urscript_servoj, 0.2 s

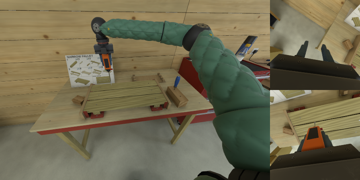R joints 106 18 -92 90 -75 93 70, 769 90 295, -1 0 -100, 4 -100 0, 42. L joints 83 110 -65 130 -98 77 41, 499 661 303, 51 18 -84, 34 -94 0, 46. Torso joints 602. Base. Head -9 39. Camera 144 -7 552, 76 -12 -63, -16 -99 1
servoj([1.8444, 0.3220, -1.6003, 1.5783, -1.3041, 1.6249, 1.2229]) # right
rq_move(158) # right
servoj([1.4562, 1.9203, -1.1389, 2.2615, -1.7107, 1.3498, 0.7177]) # left
rq_move(149) # left
set_torso([0.602])
set_base([0.000, 0.000, 0.0000])
set_head([-0.1558, 0.6813])

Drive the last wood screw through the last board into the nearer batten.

servoj([1.8568, 0.4043, -1.6166, 1.6199, -1.2974, 1.6284, 1.1799]) # right
rq_move(181) # right
servoj([1.4561, 1.9204, -1.1387, 2.2605, -1.7104, 1.3503, 0.7170]) # left
set_base([0.000, 0.000, 0.0002])
